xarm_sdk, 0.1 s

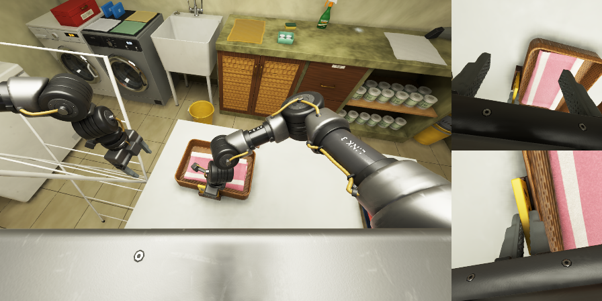R 355 69 105, 6 25 -97, 97 -24 0, 9. L 399 304 262, -3 -14 -99, 98 -21 0, 90. Base. Head 0 58. Camera 119 0 791, 53 0 -85, 0 -100 0
right.set_servo_cartesian([355.0, 69.4, 105.4, -180.0, -14.8, 76.2])
right.set_gripper_position(72)
left.set_servo_cartesian([399.0, 304.2, 262.1, 179.9, 7.9, 78.1])
left.set_gripper_position(696)
base.move(0.0, 0.0, 0.0)
head.move(0.0, 58.0)

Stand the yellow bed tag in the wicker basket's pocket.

right.set_servo_cartesian([354.1, 69.0, 95.9, -179.9, -14.8, 76.2])
right.set_gripper_position(57)
left.set_servo_cartesian([399.1, 304.0, 262.1, 179.9, 7.9, 78.1])
